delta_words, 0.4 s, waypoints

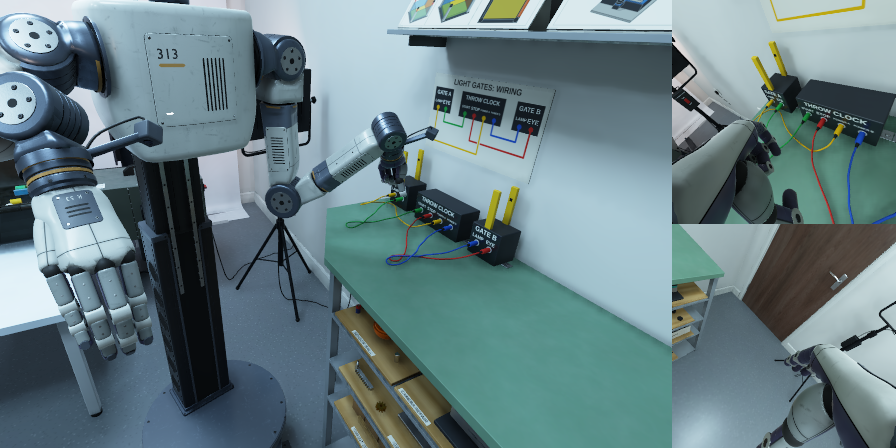R -228 284 338, 0 100 0, 67 0 -75, 96, tips 15 -12 123, 21 106 124, 4 106 125, -13 107 122, -28 104 102. L 205 386 988, 25 97 -6, -8 -4 -100, 28, tips 16 -17 107, 16 -77 108, 6 -43 74, -10 -40 66, -22 -39 60. Base. Camera 546, 2 45 90, 100 -5 0

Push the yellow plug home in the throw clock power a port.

done
